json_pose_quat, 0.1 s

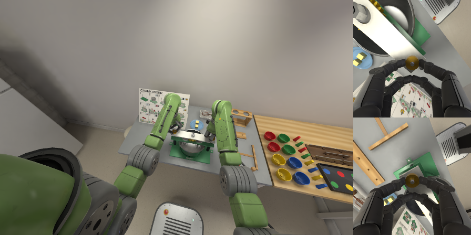R 556 -106 182, 0 0 -100, -89 46 0, 21, tips 17 -18 146, 18 19 146, -18 5 142, -18 -4 141. L 557 141 182, 0 0 -100, -70 72 0, 21, tips 19 19 145, 18 -19 145, -18 -5 141, -18 5 140. Base. Camera 112 17 834, 64 14 -75, 22 -98 0
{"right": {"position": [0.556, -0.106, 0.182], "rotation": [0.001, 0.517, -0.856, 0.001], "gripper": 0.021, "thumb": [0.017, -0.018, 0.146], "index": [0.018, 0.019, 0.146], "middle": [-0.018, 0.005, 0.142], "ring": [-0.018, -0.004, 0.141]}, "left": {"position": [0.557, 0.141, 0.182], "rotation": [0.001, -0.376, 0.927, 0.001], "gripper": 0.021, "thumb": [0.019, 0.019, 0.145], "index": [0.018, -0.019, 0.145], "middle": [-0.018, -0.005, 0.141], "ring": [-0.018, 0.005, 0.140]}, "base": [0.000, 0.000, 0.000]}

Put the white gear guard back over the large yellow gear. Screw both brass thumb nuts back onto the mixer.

{"right": {"position": [0.561, -0.112, 0.183], "rotation": [0.002, 0.308, -0.951, 0.001], "gripper": 0.006, "thumb": [0.018, 0.017, 0.127], "index": [0.018, -0.026, 0.118], "middle": [-0.018, -0.025, 0.120], "ring": [-0.018, 0.026, 0.120]}, "left": {"position": [0.562, 0.134, 0.183], "rotation": [0.000, -0.155, 0.988, -0.002], "gripper": 0.007, "thumb": [0.018, -0.013, 0.128], "index": [0.018, 0.024, 0.119], "middle": [-0.018, 0.022, 0.122], "ring": [-0.018, -0.022, 0.123]}}
